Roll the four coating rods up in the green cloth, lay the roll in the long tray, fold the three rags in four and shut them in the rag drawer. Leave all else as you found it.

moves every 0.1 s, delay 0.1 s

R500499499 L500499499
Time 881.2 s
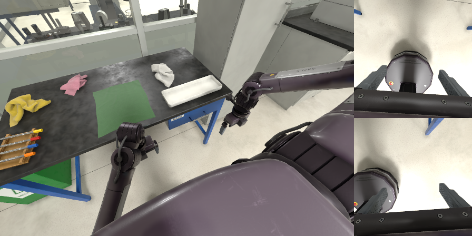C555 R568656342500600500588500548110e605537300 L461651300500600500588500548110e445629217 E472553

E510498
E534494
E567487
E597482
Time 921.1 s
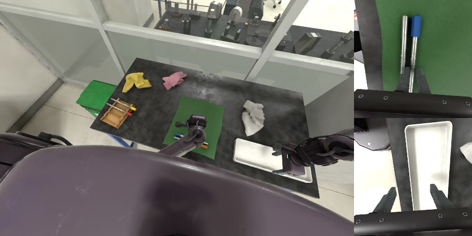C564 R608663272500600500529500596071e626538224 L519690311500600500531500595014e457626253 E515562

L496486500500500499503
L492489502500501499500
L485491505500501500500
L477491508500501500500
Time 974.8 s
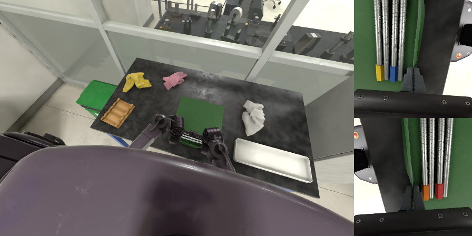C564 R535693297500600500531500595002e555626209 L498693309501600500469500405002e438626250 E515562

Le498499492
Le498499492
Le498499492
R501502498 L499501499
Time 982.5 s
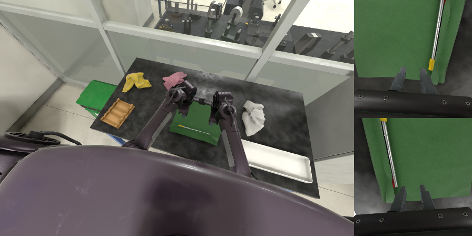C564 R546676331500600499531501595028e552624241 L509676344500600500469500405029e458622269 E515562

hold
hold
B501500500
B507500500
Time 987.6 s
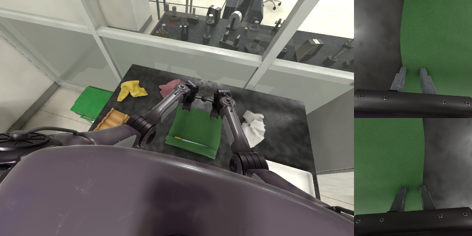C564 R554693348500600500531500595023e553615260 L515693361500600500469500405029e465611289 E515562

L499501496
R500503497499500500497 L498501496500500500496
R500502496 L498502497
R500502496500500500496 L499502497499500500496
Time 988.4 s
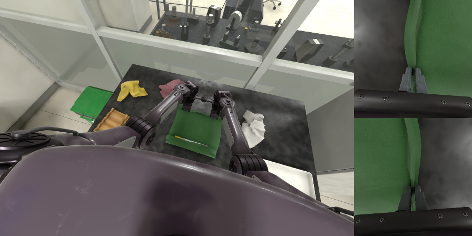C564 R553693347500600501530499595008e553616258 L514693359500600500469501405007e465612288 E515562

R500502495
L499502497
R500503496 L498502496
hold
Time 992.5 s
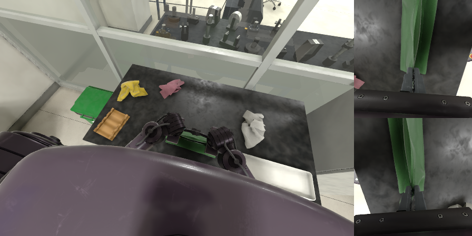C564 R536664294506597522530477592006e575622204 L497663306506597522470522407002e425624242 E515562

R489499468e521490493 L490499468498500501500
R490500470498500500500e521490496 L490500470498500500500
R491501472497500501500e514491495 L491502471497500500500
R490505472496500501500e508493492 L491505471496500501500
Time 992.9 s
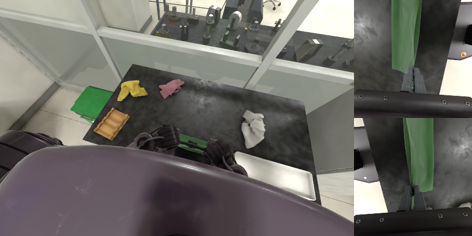C564 R532664279505598519531481593006e586616200 L492663291505598518470519407002e412619237 E515562

R490509472495500501500e503495491 L491508472495500502500
R491512474494500502500e499497489 L491511475494500502500
R493513477494500502500e495499488 L492514478494500501500
R494514482495500501500e492500489 L494515482495500501500
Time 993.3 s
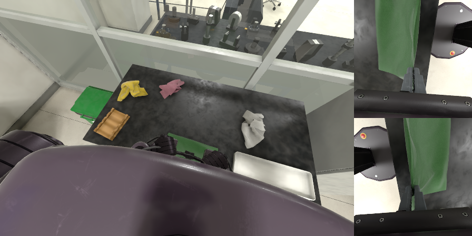C564 R528668269503599512531488594006e587614197 L489667282503599511470511405002e409616234 E515562

R495515486495500501500e489501489 L496515485495500502500
R496517488495500502500 L497516488495500502500
R497518490496500501500 L496518490496500501500
R497517491496500501500 L497517491496500501500
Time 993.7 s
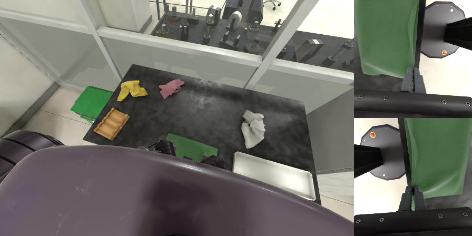C564 R526675263501600504531496595006e582615191 L487675276500600504470504405002e409615229 E515562

R497516493496500501500 L497516492496500501500
R498516494 L498516493
R499515495 L498515495
R499514495 L498514496
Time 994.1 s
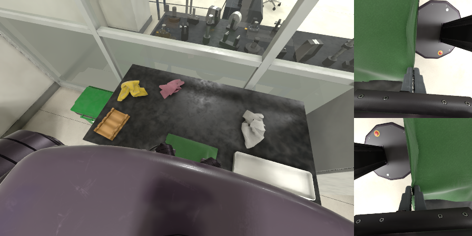C563 R525683261500600499531500595006e577615188 L486682273499600499469499405002e411615227 E515562

R499513496 L498514496
R499512497 L499513497
R499510498 L500510498
R499507498 L500506498
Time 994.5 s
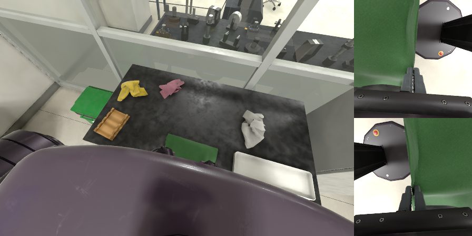C564 R525689259500600500531500595006e576615188 L486688272499600500469499405002e408615230 E515562

R500504499 L500504498
R500502499
hold
hold
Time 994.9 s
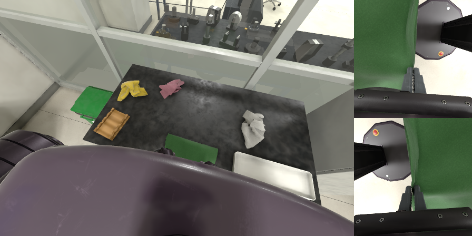C564 R525690259500600500531500595006e575616188 L486690271499600500470499405002e408615232 E515562

hold
hold
R500499499500500500510 L500500500500500500508
R500500499500500500504
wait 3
R500499500
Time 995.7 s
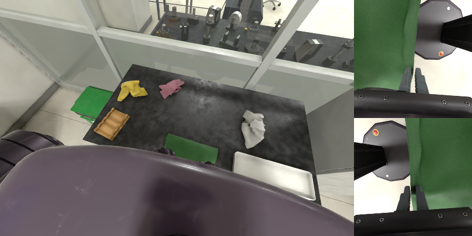C564 R525691259500600500531500595016e575616188 L486690271499600499470499405009e408615232 E515562

R500499500500500500511 L499499499500500500510
hold
L500500499
hold
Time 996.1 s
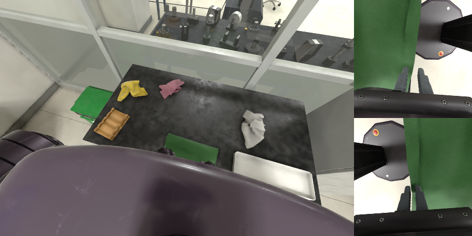C564 R525690259500600499531501595015e575616188 L486690271499600499469499405019e408615231 E515562

hold
hold
R500498499 L500497499
R500495499 L500495499
R499491498 L500491499
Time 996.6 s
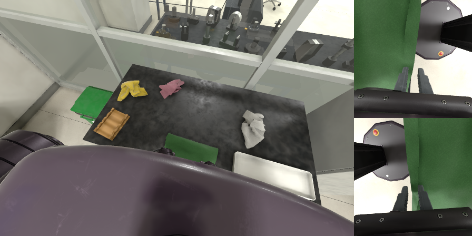C564 R525690259500600499531501595020e575616188 L486689271499600499470499405019e408615231 E515562

R499488498 L499488499
R499488499 L499489498
R500490501 L501491500
R500494508 L505494506
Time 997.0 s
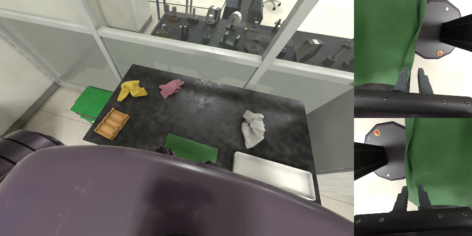C563 R525685259500600500531500595020e577615188 L486685271499600499469499405019e408614229 E515562

R500497517 L511497514
R500499528 L517499523
R500499535 L521499529
R501499537 L522499531
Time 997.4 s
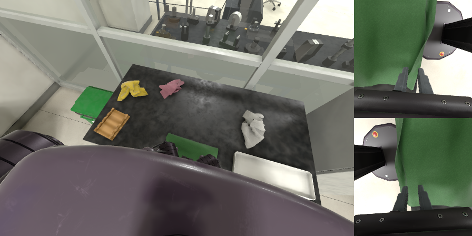C563 R525684268500600499531501595020e570620193 L491684279499600499470499405019e420620230 E515562

R502499536 L521500531
R503499529 L515500525
R503500521 L509500519
R503504515501500500500 L505503514
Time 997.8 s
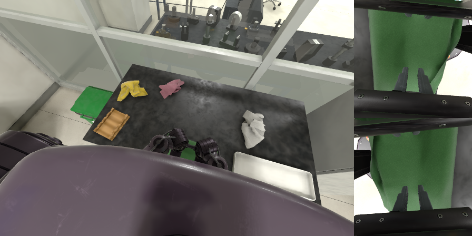C564 R526684282500600499531501595020e562624201 L499684291499600499469499405019e431624235 E515562

R503507511 L503507512
R502508509 L502508509
R502507507 L501508506
R501505503 L501506503
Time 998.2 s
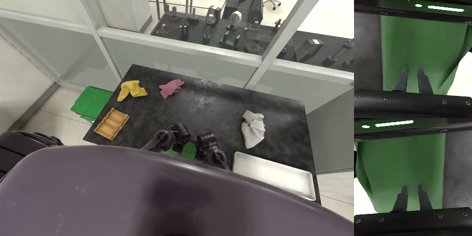C564 R527687287500600500531500595020e560625204 L501686296499600499469499405019e433625238 E515562

R500503500 L500503502
R500501500
hold
R500500499
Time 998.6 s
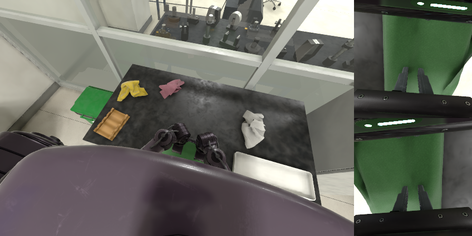C564 R527688289500600500531500595020e559625205 L501688297499600499470499405019e434625239 E515562

hold
L500500499
R500500499
R500501499 L500500499
R500502499 L500501499
R499502499
R499502499
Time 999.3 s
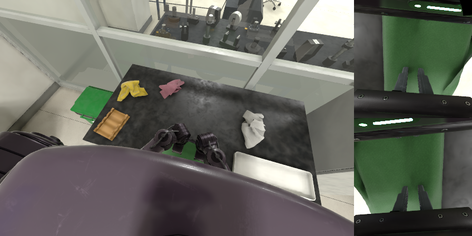C564 R527689289500600500531500595020e559625205 L501689297499600499469499405019e434625239 E515562

R500502500 L499500499
hold
L500501500
R501501502 L501501503
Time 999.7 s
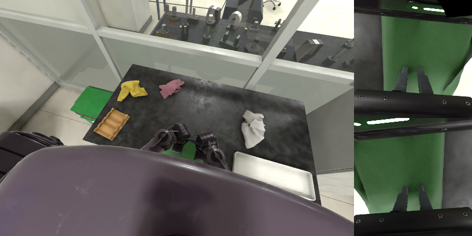C564 R527690289500600500531500595020e559625205 L501689297499600499470499405019e433625239 E515562

R502501504 L502500505
R502501506 L502500505
R502501506 L502500505
R502501506 L502500506
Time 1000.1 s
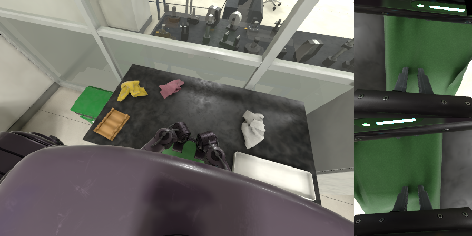C564 R528690291500600500531500595020e558625206 L501689299499600499470499405019e435626241 E515562

R502501505 L502500506
R502501505 L502500505
R502501506 L502500505
R503501506 L502500506
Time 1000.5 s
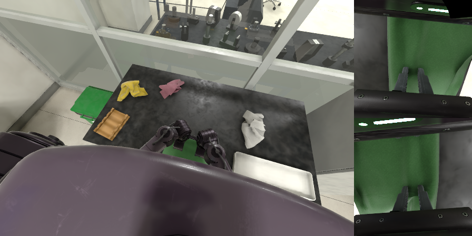C564 R529690293500600500531500595020e557626208 L502690302499600499470499405019e437626242 E515562

R503501506 L502501506
R502501506 L502501506
R502501506 L502500506
R502501506 L502500506
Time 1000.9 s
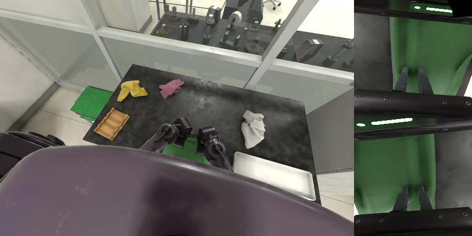C564 R530690296500600500531500595020e556626210 L503690305499600499470499405019e439626244 E515562

R502501506 L502500506
R502502506 L502501505
R503502505 L502501505
R503501505 L502500506
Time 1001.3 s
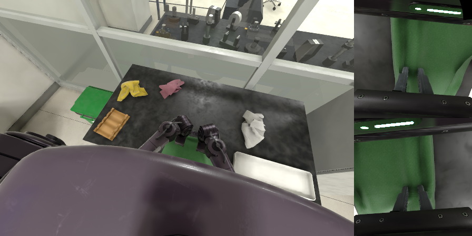C564 R531690300500600500531500595020e555626213 L504690308499600499469499405019e441627246 E515562

R502501506 L502500506
R502501506 L502501506
R503501505 L501501506
R502501503
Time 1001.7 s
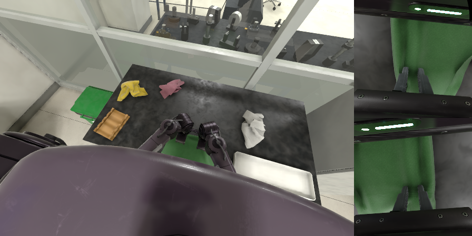C564 R531690302500600500531500595020e554627215 L505690310499600499470499405019e442627248 E515562

hold
hold
hold
R501502501 L500501501
R501502504 L501501504
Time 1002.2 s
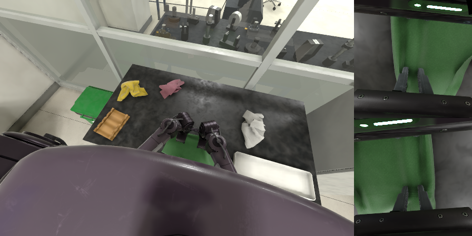C564 R532690303500600500531500595020e554627216 L506690311500600499469499405019e443627248 E515562

R502501506 L502501506
R503502506 L502501506
R503502506 L502501506
R502501505 L502501506
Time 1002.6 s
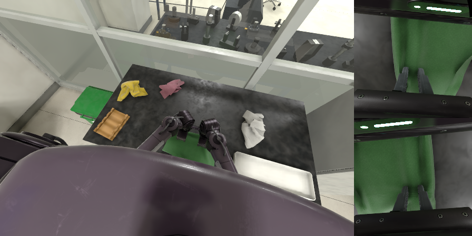C564 R533690306500600500531500595020e554627218 L506690314499600499470499405019e444627250 E515562

R502501505 L502501506
R503501506 L501501506
R503501506 L501501505
R502501506 L502501506
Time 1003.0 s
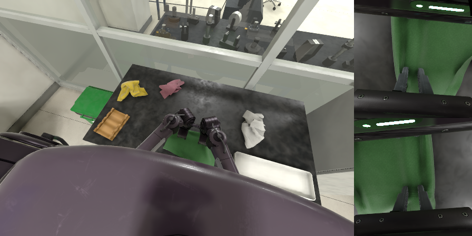C564 R534690308500600500531500595020e553627220 L507690317499600499469499405019e446627252 E515562

R502501504 L501501505
R501501502
hold
hold
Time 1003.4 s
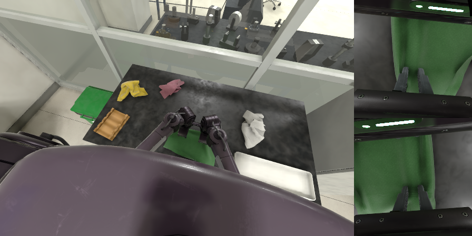C564 R534690310500600500531500595020e553627222 L508690318499600499469499405019e447627254 E515562

R500500499 L499499499
R500498499 L499498499
R500494499 L500494499
R500490499500500500505 L500490499500500500506
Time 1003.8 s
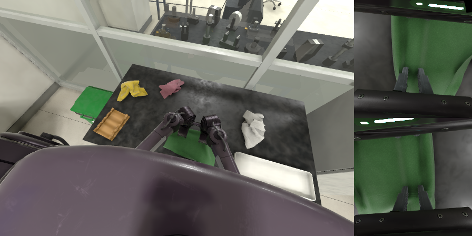C564 R534690310500600500531500595020e553627221 L508689318499600499469499405019e447627253 E515562

R500488499 L500488498
R500486499500500500525 L499487498500500500526
R502485499 L498486501
R504486500500500500528 L496485503501500499532
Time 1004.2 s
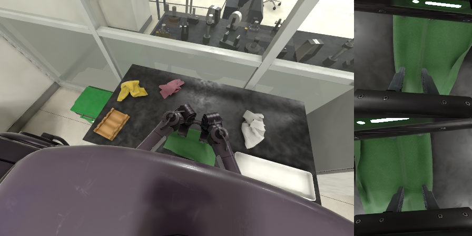C564 R534684310500600500531500595044e553627221 L507684318499600499470499405041e448627252 E515562

R507486500 L494485504
R509485500501499500521 L492486505500500500520
R510487500 L491488506
R510489500500500500506 L492489505500500500506
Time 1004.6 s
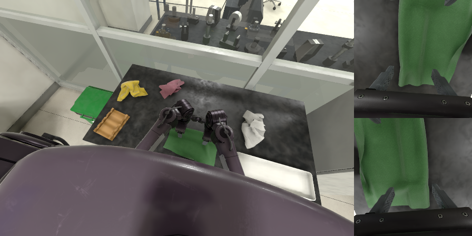C564 R538678310500600500530500595080e553627220 L505678321500600500469500405080e449627250 E515562

R507491500 L494492503
R504495499 L496495502
R502498499
hold
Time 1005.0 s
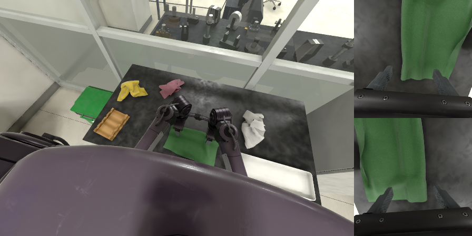C564 R541675310500600500530500595085e553627220 L502675322500600500470500405085e450627250 E515562

R500499499
hold
R500500499
R500503499 L500503499
R499507500 L500507499
R499513500 L500512499
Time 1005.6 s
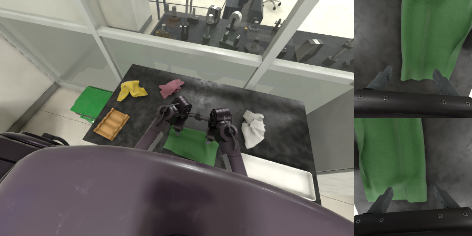C564 R541676310500600500530500595085e553627220 L502676322500600500470500405085e450627250 E515562

R499518501500499500500 L500518499
R499520501 L500521499501499500500
R499520501500499500500 L500520500
R500517500 L500517500500499500500
